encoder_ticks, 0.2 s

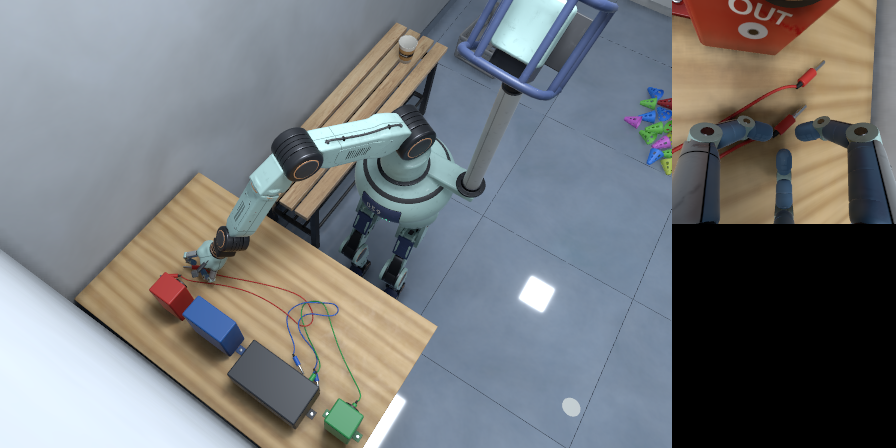R joints 26 58 86 100 -15 -11, 565 -368 31, 29 -47 -83, -52 -81 27, 28, tips 0 -22 133, 19 11 133, -19 11 133. Torso joints 309. Base. Camera 861 333 1551, -39 -25 -89, -57 82 2
2343,2707,3024,3182,1875,1927,28,0,-22,133,19,11,133,-19,11,133,309,0,0,2048

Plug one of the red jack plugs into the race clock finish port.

2355,2738,2979,3221,1880,1877,28,0,-22,133,19,11,133,-19,11,133,309,0,0,2048
